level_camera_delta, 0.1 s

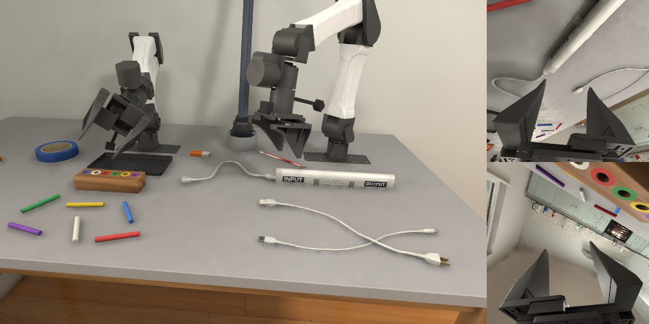R -319 264 640, -5 19 -98, 79 61 8, 75. L 121 291 704, -9 98 -20, 46 -14 -88, 75. Camera 388, 1 42 91, 100 -2 0

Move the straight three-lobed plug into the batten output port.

L480509507505521489500
